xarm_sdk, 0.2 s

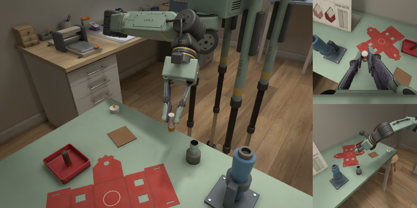R 653 295 168, 59 40 -70, 56 -83 0, 14. Base. Camera 951 633 516, -49 -66 -57, -79 61 -3
arm.set_servo_cartesian([652.6, 295.1, 168.4, -179.9, -45.5, 33.8])
arm.set_gripper_position(100)
base.move(0.0, 0.0, 0.0)

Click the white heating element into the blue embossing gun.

arm.set_servo_cartesian([638.6, 346.6, 188.4, -179.8, -46.0, 39.3])
arm.set_gripper_position(5)
